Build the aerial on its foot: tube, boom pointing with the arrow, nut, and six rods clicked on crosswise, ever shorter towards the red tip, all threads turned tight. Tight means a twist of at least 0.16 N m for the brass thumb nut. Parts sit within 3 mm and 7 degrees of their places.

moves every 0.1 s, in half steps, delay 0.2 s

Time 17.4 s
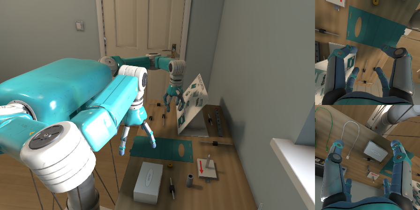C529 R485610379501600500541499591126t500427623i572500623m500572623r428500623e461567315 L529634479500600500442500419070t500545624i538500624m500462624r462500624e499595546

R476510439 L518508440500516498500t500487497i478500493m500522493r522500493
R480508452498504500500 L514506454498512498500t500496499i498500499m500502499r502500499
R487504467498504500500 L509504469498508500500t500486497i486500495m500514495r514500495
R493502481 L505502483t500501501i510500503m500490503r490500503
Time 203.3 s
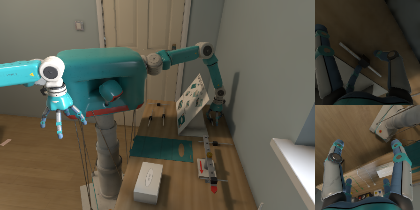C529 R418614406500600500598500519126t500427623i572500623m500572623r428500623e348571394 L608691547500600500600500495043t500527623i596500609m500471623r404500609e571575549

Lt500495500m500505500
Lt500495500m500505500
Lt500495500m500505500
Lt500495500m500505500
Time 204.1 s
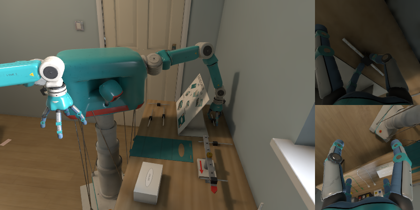C529 R418614406500600500598500519126t500427623i572500623m500572623r428500623e348571394 L608691547500600500600500495020t500515623i596500609m500482623r404500609e571575549

L498498500t500481487i496500503m500528481r503500503
Lt500471476i495500504m500540464r505500504
Lt500470473i495500504m500541460r505500504
Lt500474478i495500504m500536466r505500504
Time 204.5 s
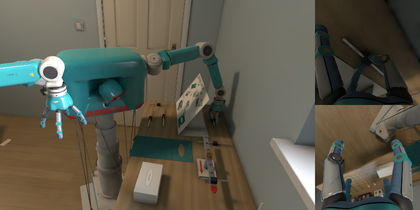C529 R418614406500600500598500519126t500427623i572500623m500572623r428500623e348571394 L608691547500600500600500495014t500512623i595500609m500484623r404500609e571575549

Lt500474477i495500504m500537464r505500504
Lt500473476i494500504m500538463r505500504
Li494500504r506500504
Li494500504
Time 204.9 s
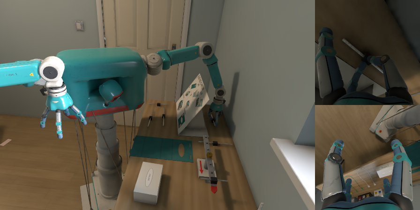C529 R418614406500600500598500519126t500427623i572500623m500572623r428500623e348571394 L608691546500600500600500495008t500509621i589500614m500487621r410500614e571575549

Li494500503
Li494500503r503500502
L500502500i494500503r504500502
hold
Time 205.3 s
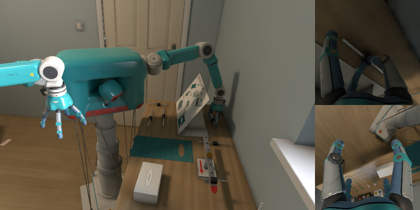C529 R418614406500600500598500519126t500427623i572500623m500572623r428500623e348571394 L608691546500600500600500495008t500509621i582500618m500487621r416500618e571575549

L500504500
Li498500501r503500501
L500506500
Lr503500501
L500508500
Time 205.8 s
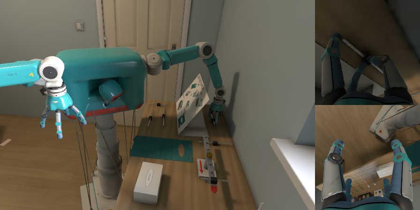C529 R418614406500600500598500519126t500427623i572500623m500572623r428500623e348571394 L608691546500600500600500495008t500509621i576500621m500487621r422500621e571575549

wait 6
L500504500t500476480i501500499m500535468r499500500
L500502500t500490492i509500495m500520486r491500496
Lt500508500i515500491m500498499r488500493
Lt500515502i515500491m500489502r487500491
Lt500516503i510500493m500486503r490500493
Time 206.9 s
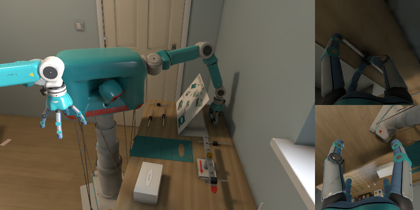C529 R418615406500600500598500519126t500427623i572500623m500572623r428500623e348571394 L608691546499600500600501495008t500509621i578500621m500487621r421500620e571575549

L500502502t500516504i508500494m500486504r491500493
L498504502t500510502m500495501r494500495
Lt500503501
Lt500497500m500501500
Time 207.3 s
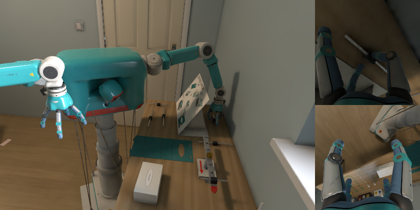C529 R418614406500600500598500519126t500427623i572500623m500572623r428500623e348571394 L608691547500600500600500495035t500525623i593500611m500477623r407500611e571575549

Lt500495499
hold
hold
Lt500499500
